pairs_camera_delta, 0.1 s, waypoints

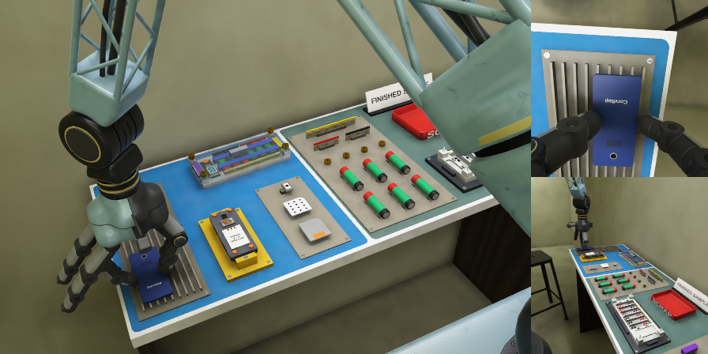R -197 151 854, 6 78 62, -91 30 -28, 36, tips 0 -31 176, 30 124 157, 0 29 178, -30 124 157. Base. Camera 670, -7 -78 -62

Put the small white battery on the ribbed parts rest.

position x=+0 y=-9 z=-8 rotation rx=-0.3 ry=+0.4 rz=-0.2 grip=-1 thumb thumb_x=+0 thumb_y=+1 thumb_z=+0 index index_x=+0 index_y=+0 index_z=+0 middle middle_x=+0 middle_y=+0 middle_z=+0 ring ring_x=+0 ring_y=+0 ring_z=+0 | base forward=+0 left=+0 turn_left=+0.0
